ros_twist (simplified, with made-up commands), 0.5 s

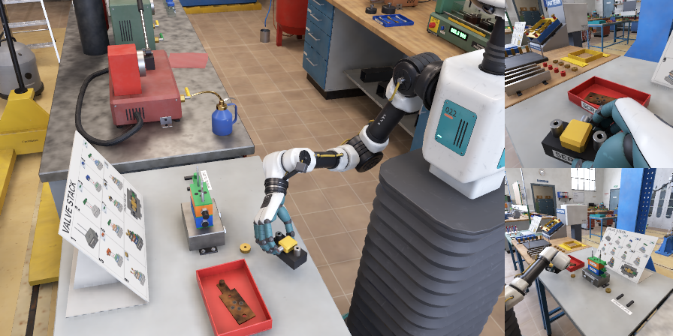R 413 -148 890, -10 65 -75, 96 26 9, 39, tips 17 22 124, 19 77 125, 3 74 126, -13 73 121, -28 72 109. Base. Camera 906 539 1725, -41 -71 -58, -88 48 2

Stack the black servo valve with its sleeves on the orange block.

twist: {linear: {x: 0.002, y: 0.000, z: 0.083}, angular: {x: 0.01, y: 0.00, z: -0.01}}
gripper: {position: 0.024}
thumb: {thumb_x: -0.003, thumb_y: 0.000, thumb_z: 0.000}
index: {index_x: 0.000, index_y: 0.000, index_z: 0.000}
middle: {middle_x: 0.000, middle_y: 0.000, middle_z: 0.000}
ring: {ring_x: 0.001, ring_y: -0.002, ring_z: -0.001}
little: {little_x: 0.000, little_y: 0.000, little_z: 0.000}
cmd_vel: {linear: {x: 0.000, y: 0.000}, angular: {z: 0.000}}
